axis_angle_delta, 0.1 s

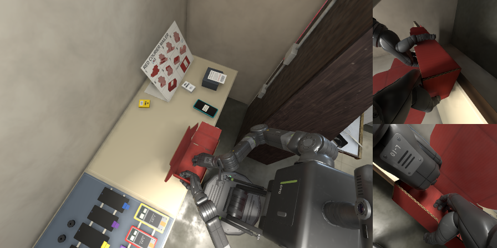R 372 -51 878, 0 4 -100, 99 10 0, 69, tips 15 5 125, 21 89 125, 4 89 126, -13 89 122, -28 91 109. L 443 58 909, 82 9 -56, -6 100 7, 5, tips 15 -37 123, 21 -57 125, 4 -57 124, -13 -57 121, -28 -57 109. Base. Camera 411 136 1873, 14 -36 -92, -91 -40 2

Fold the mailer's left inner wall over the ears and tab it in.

right position: -0.4 0.0 -1.4; rotation: 0.03 0.99 0.16 3.1; gripper: 7.4; thumb: 0.0 0.0 0.0; index: 0.0 0.0 0.0; middle: 0.1 1.0 0.3; ring: 0.0 0.0 0.0; little: 0.0 0.0 0.0
left position: 0.2 0.0 -1.3; rotation: 0.27 0.92 0.27 0.4; gripper: 0.0; thumb: -0.5 -1.6 -0.7; index: -0.1 0.6 -0.2; middle: 0.0 0.4 -0.2; ring: 0.0 0.3 -0.1; little: 0.0 0.0 0.0
base: 0.0 0.0 0.0
